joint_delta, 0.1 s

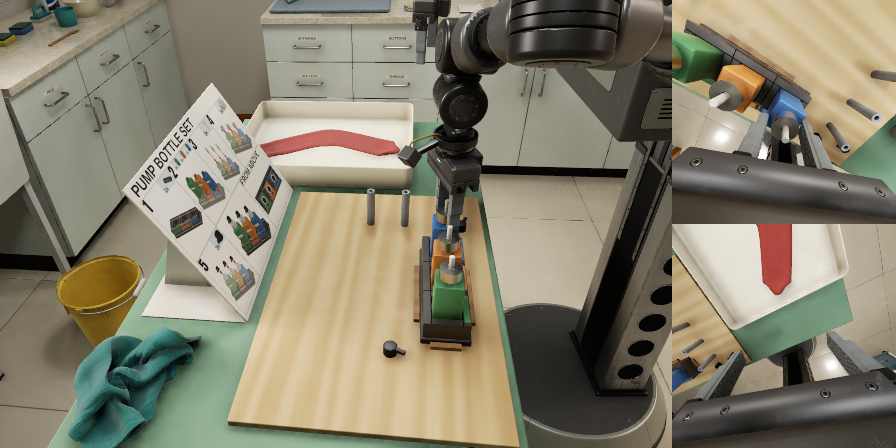R joints 138 26 -126 128 -55 26 -156, 420 -201 274, 0 0 -100, -31 -95 0, 110. L joints 113 36 -122 128 -65 4 11, 424 250 138, 0 0 -100, 23 -97 0, 42. Torso joints 744. Camera 577 1007 668, 4 -81 -59, -100 -3 -4

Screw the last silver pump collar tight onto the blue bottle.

L493504511500491499773500
